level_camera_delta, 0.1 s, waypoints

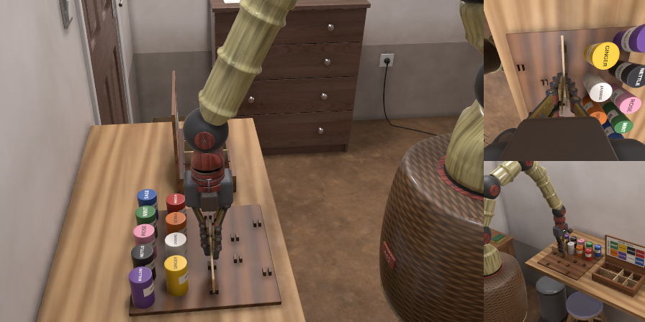R -61 739 820, 1 100 0, -100 1 -10, 3. Base. Camera 809, 0 54 84, 100 0 0

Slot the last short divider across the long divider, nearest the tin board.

R509471548500521500497 B500499500
